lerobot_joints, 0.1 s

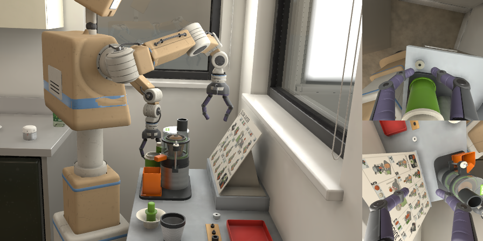R joints 109 -4 -123 51 -74 36 11, 495 -134 1114, 0 0 -100, -69 72 0, 58, tips 0 -38 146, 0 37 146. L joints 73 21 -120 74 -51 -6 -52, 386 240 832, 0 0 -100, 95 -30 0, 35, tips 0 26 146, 0 -26 146. Torso joints 646. Base. Camera -460 -1454 1525, 49 83 -26, 86 -50 4
{"right_j1.pos": 108.5, "right_j2.pos": -4.3, "right_j3.pos": -123.4, "right_j4.pos": 50.8, "right_j5.pos": -73.8, "right_j6.pos": 35.6, "right_j7.pos": 11.0, "right_grip.pos": 46, "right_thumb_x.pos": 0.0, "right_thumb_y.pos": -37.6, "right_thumb_z.pos": 145.8, "right_index_x.pos": 0.0, "right_index_y.pos": 36.5, "right_index_z.pos": 146.5, "left_j1.pos": 73.5, "left_j2.pos": 21.0, "left_j3.pos": -120.1, "left_j4.pos": 73.7, "left_j5.pos": -51.1, "left_j6.pos": -5.5, "left_j7.pos": -52.3, "left_grip.pos": 28, "left_thumb_x.pos": 0.0, "left_thumb_y.pos": 26.0, "left_thumb_z.pos": 145.7, "left_index_x.pos": 0.0, "left_index_y.pos": -25.8, "left_index_z.pos": 146.4, "t1.pos": 646.2, "forward.pos": 0.0, "left.pos": 0.0, "turn_left.pos": 0.0}

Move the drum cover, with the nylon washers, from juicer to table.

{"right_j1.pos": 108.6, "right_j2.pos": -4.2, "right_j3.pos": -123.1, "right_j4.pos": 51.2, "right_j5.pos": -73.9, "right_j6.pos": 35.3, "right_j7.pos": 11.2, "right_grip.pos": 46, "right_thumb_x.pos": 0.0, "right_thumb_y.pos": -37.8, "right_thumb_z.pos": 145.8, "right_index_x.pos": 0.0, "right_index_y.pos": 37.4, "right_index_z.pos": 146.4, "left_j1.pos": 73.5, "left_j2.pos": 21.1, "left_j3.pos": -120.0, "left_j4.pos": 74.0, "left_j5.pos": -51.1, "left_j6.pos": -5.7, "left_j7.pos": -52.2, "left_grip.pos": 28, "left_thumb_x.pos": 0.0, "left_thumb_y.pos": 26.1, "left_thumb_z.pos": 145.7, "left_index_x.pos": 0.0, "left_index_y.pos": -25.9, "left_index_z.pos": 146.3, "t1.pos": 646.2, "forward.pos": -2.4, "left.pos": 0.0, "turn_left.pos": 0.4}
